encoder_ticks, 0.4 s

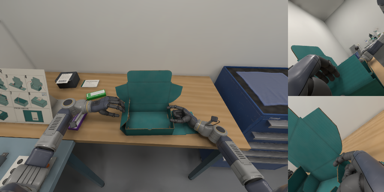R joints 78 37 -92 76 137 -51 -21, 498 -144 59, -3 100 -7, 100 3 6, 46, tips 36 7 123, 26 92 125, 6 44 73, -10 41 65, -21 39 59. L joints 51 44 -62 66 126 -85 -89, 488 121 100, 4 -78 -62, -2 62 -78, 39, tips 15 -20 125, 21 -74 126, 4 -74 125, -12 -75 122, -27 -77 109. Torso joints 582. Base. Camera 113 0 586, 71 0 -70, -1 -100 0
2941,2468,997,2909,3612,1469,1811,46,36,7,123,26,92,125,6,44,73,-10,41,65,-21,39,59,2632,2552,1344,2802,3486,1081,1031,39,15,-20,125,21,-74,126,4,-74,125,-12,-75,122,-27,-77,109,582,0,0,2048

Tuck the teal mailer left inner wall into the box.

2936,2467,994,2895,3608,1467,1809,51,27,2,124,21,92,125,7,44,73,-10,41,64,-21,39,59,2614,2502,1345,2774,3496,1081,978,40,15,-19,125,21,-74,126,4,-74,125,-12,-74,122,-27,-77,109,581,0,0,2048
